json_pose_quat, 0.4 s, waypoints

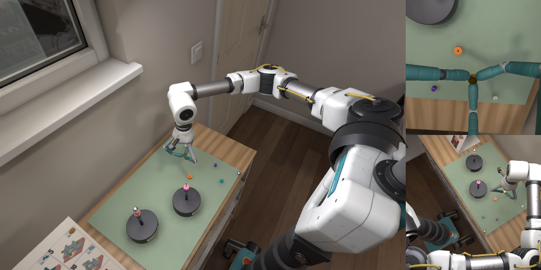R 518 -74 967, 1 0 -100, 92 -38 1, 11, tips 0 -13 166, 9 6 167, -11 6 167. Camera 155 366 1763, 35 -56 -75, -82 -57 4
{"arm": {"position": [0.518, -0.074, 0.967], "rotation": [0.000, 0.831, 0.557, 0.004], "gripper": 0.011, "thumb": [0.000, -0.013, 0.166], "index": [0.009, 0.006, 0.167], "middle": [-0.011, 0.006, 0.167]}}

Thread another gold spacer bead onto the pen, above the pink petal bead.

{"arm": {"position": [0.456, -0.002, 1.036], "rotation": [-0.003, 0.789, 0.615, 0.001], "gripper": 0.000, "thumb": [0.000, -0.011, 0.166], "index": [0.006, 0.005, 0.166], "middle": [-0.008, 0.004, 0.166]}}
